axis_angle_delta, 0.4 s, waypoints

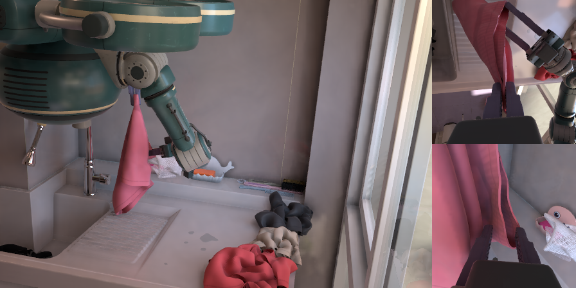R 404 -83 204, 48 80 -36, 86 -51 0, 30. L 362 -45 378, -35 -26 -90, 21 -96 20, 5. Camera -1011 -579 734, 93 19 -31, 22 -97 6

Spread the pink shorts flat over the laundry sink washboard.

right position: 0.0 0.0 0.1; rotation: -0.75 0.29 -0.59 0.2; gripper: 3.2
left position: 0.0 0.0 0.1; rotation: 0.49 -0.87 0.00 0.6; gripper: 0.0
